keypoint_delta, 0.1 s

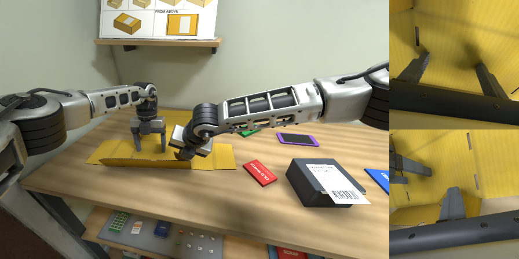R -41 346 376, -32 85 43, 92 38 -5, 0. L -162 382 443, -1 98 -18, 100 0 -5, 83. Base. Head 0 34. Camera 1198, 0 56 83, 100 0 0

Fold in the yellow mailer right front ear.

R494511488487495499486497499 L499516501503501497494500499 B500500500
